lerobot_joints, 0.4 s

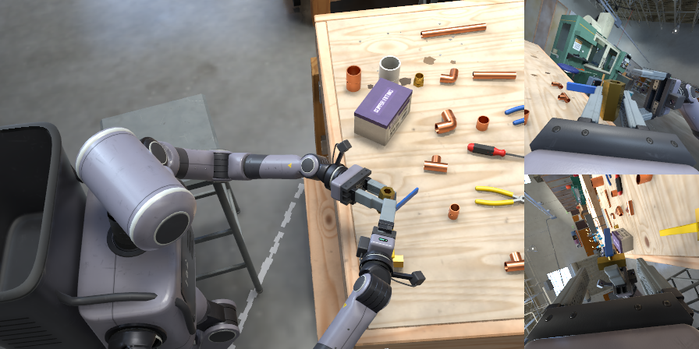R joints 58 11 -43 77 -95 48 60, 579 67 214, 31 92 -23, -17 -19 -97, 86. L joints 29 28 -24 98 -85 21 -38, 591 125 202, 70 -70 18, -71 -65 25, 33. Torso joints 354. Camera 370 -696 1471, -3 59 -80, 99 -8 -10
{"right_j1.pos": 58.3, "right_j2.pos": 10.9, "right_j3.pos": -42.9, "right_j4.pos": 77.4, "right_j5.pos": -94.8, "right_j6.pos": 48.0, "right_j7.pos": 60.3, "right_grip.pos": 91, "left_j1.pos": 29.5, "left_j2.pos": 27.7, "left_j3.pos": -24.1, "left_j4.pos": 97.5, "left_j5.pos": -84.5, "left_j6.pos": 21.1, "left_j7.pos": -37.6, "left_grip.pos": 35, "t1.pos": 354.0}

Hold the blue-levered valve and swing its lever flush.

{"right_j1.pos": 60.0, "right_j2.pos": 4.4, "right_j3.pos": -45.0, "right_j4.pos": 69.8, "right_j5.pos": -96.2, "right_j6.pos": 45.0, "right_j7.pos": 57.5, "right_grip.pos": 91, "left_j1.pos": 29.5, "left_j2.pos": 27.7, "left_j3.pos": -24.0, "left_j4.pos": 97.6, "left_j5.pos": -84.5, "left_j6.pos": 21.1, "left_j7.pos": -37.6, "left_grip.pos": 0, "t1.pos": 354.1}
